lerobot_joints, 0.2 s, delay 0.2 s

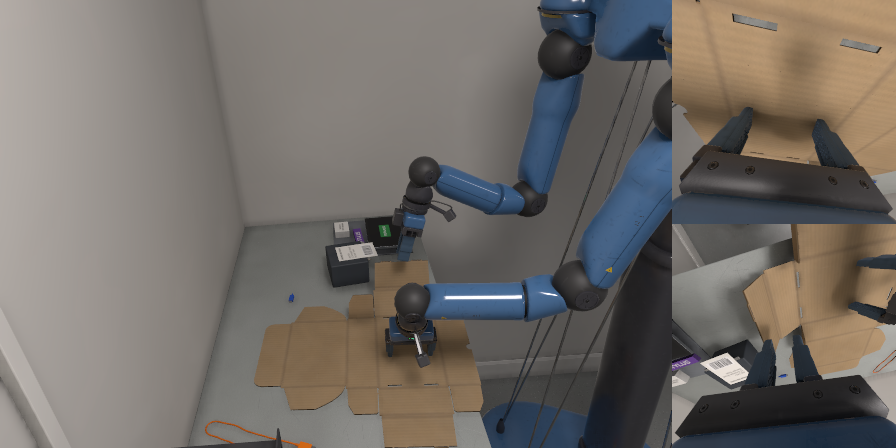R joints -10 2 118 0 -106 17, 472 -146 167, 25 4 -97, 11 99 7, 26. L joints -11 13 76 22 -87 -86, 496 47 19, -5 -37 -93, 99 -12 0, 84. Torso joints 810. Base. Camera 679 951 885, -3 -87 -49, -99 8 -8
{"right_j1.pos": -10.3, "right_j2.pos": 2.2, "right_j3.pos": 118.3, "right_j4.pos": -0.3, "right_j5.pos": -105.9, "right_j6.pos": 17.2, "right_grip.pos": 28, "left_j1.pos": -11.2, "left_j2.pos": 13.3, "left_j3.pos": 75.5, "left_j4.pos": 22.0, "left_j5.pos": -87.4, "left_j6.pos": -86.4, "left_grip.pos": 89, "t1.pos": 810.2, "forward.pos": 0.0, "left.pos": 0.0, "turn_left.pos": 0.0}

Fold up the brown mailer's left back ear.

{"right_j1.pos": -11.4, "right_j2.pos": 2.2, "right_j3.pos": 117.4, "right_j4.pos": 0.9, "right_j5.pos": -104.5, "right_j6.pos": 12.3, "right_grip.pos": 70, "left_j1.pos": -8.7, "left_j2.pos": 8.0, "left_j3.pos": 88.7, "left_j4.pos": 18.5, "left_j5.pos": -88.1, "left_j6.pos": -69.9, "left_grip.pos": 53, "t1.pos": 810.6, "forward.pos": 0.4, "left.pos": 0.0, "turn_left.pos": 0.0}
